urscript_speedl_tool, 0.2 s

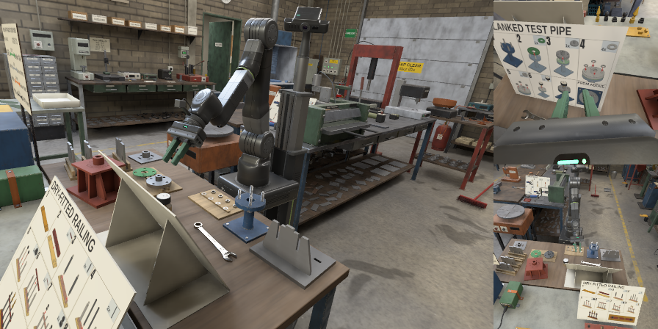R -200 314 827, -38 68 -63, -85 1 52, 26. Base. Camera 548, 3 35 94, 100 -9 0

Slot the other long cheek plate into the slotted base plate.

speedl(in_tool([0.026, 0.242, 0.009, -0.64, 0.00, 0.54]), a=5)
rq_move(195)
set_base([0.000, 0.000, 0.00])
